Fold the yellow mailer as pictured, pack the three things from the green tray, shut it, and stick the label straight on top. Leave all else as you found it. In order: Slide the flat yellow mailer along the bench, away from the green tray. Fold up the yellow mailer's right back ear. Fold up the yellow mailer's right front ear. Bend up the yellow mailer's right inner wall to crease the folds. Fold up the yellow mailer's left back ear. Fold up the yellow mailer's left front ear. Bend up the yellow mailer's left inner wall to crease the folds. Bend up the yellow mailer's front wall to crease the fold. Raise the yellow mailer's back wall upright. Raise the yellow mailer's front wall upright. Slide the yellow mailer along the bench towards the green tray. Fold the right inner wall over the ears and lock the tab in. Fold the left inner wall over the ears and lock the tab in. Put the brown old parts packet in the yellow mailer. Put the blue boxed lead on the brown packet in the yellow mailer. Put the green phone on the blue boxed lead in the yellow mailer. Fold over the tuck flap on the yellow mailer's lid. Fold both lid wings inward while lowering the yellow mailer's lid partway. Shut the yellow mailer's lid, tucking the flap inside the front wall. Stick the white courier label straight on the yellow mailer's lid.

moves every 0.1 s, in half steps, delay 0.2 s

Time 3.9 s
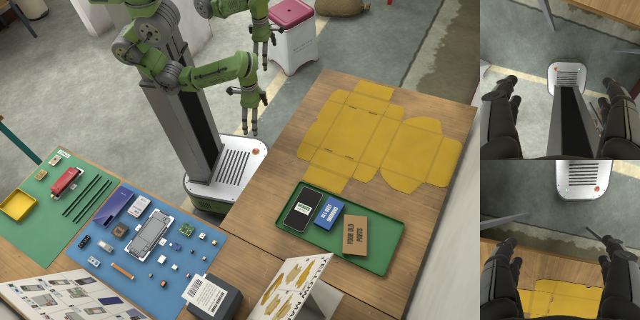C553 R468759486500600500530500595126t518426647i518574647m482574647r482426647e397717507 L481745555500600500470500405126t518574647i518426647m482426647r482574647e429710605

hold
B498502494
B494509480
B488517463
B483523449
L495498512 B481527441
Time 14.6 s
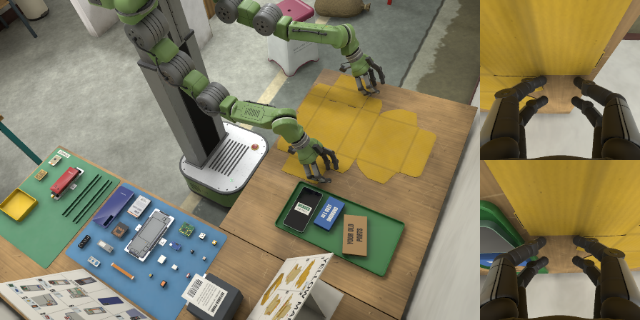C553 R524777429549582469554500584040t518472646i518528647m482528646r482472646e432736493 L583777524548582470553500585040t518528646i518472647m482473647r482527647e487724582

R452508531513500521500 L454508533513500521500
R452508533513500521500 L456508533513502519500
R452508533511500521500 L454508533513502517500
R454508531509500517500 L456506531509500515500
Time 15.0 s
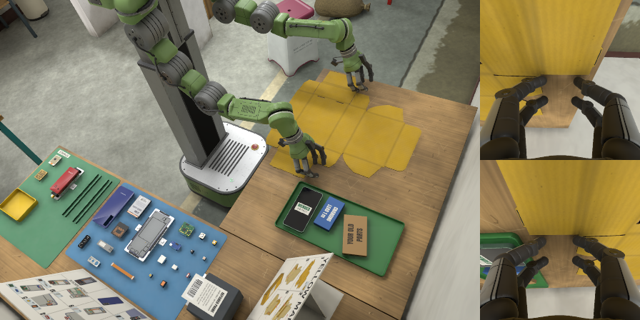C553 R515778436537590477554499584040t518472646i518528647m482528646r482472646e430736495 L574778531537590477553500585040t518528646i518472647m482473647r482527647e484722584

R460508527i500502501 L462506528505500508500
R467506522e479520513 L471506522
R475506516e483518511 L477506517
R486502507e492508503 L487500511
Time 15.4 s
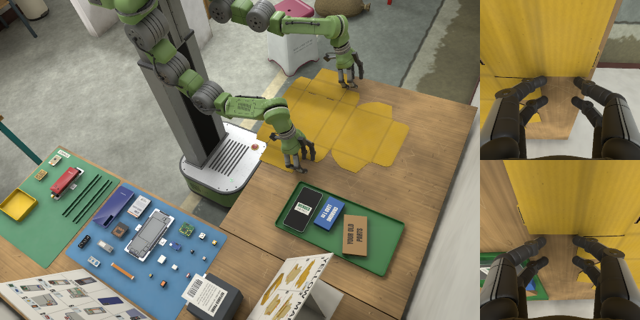C553 R506778443530594482554499584039t518472646i518527647m482528646r482472646e427737497 L566778537530594481553500585040t518528646i518472647m482473647r482527647e480722586

R496492498 L500492506
R500488494 L508486501502502500500
hold
R498494500i500499499 Li500501499
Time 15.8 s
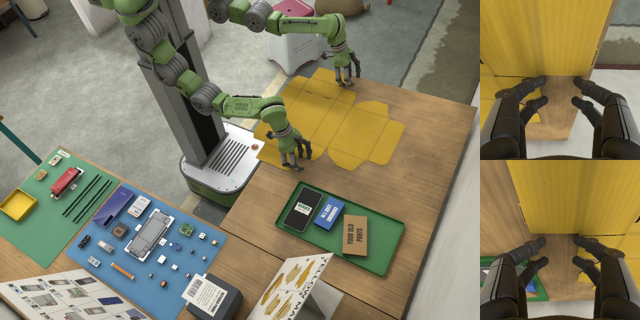C553 R504777443529594482554499584041t518472646i518529647m482528646r482472646e425739499 L564777538529594482553500585041t518528646i518471647m482473647r482527647e478722588

hold
hold
hold
hold
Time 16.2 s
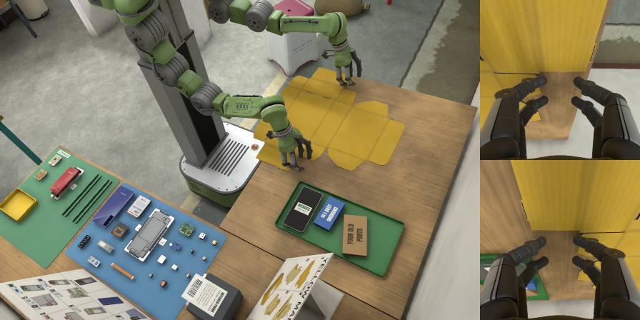C553 R504776443529594482554500584040t518472646i518528647m482528646r482472646e426739498 L565776538529594482554499584040t518528646i518472646m482473647r482527647e479722587

R500500498
hold
hold
hold
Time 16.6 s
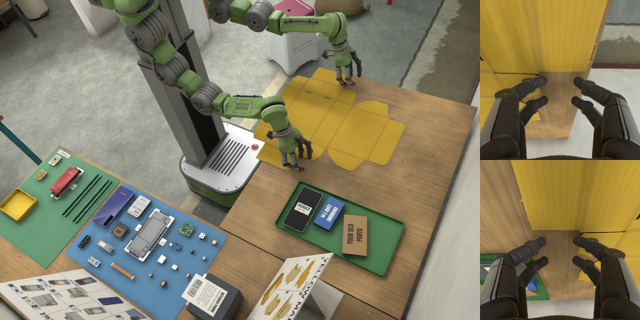C553 R504777443529594482554500584040t518472646i518528646m482528646r482472646e426739498 L565776538529594482554499584040t518528646i518472646m482473647r482527647e479722587

R498496502e502498498 L498494502e502490498
R500484502e502486498 L498484502e502478498
R500466502e502470498 L498466502e502468498
R498454502e504460498 L498454502e504460498
R496454502e502460498 L498454500e504460498
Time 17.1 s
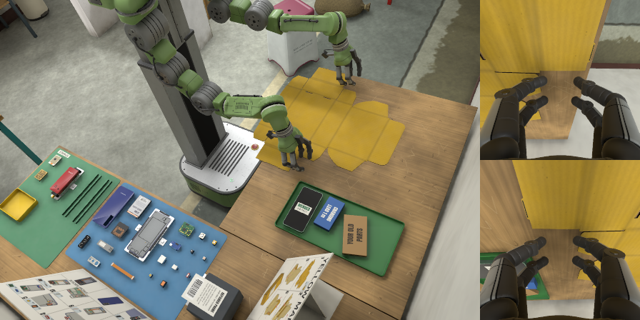C553 R504775443529594482554500584040t518472646i518528646m482528646r482472646e426737498 L565775538529594482554499584040t518528646i518472646m482473647r482527647e479719587

R498460500e502462498 L498460500e504462498
R498464500e502464498 L498464502e504464498
R498464502e502464498 L498464502e504464498
R498464502e502464500 L498464502e504464498
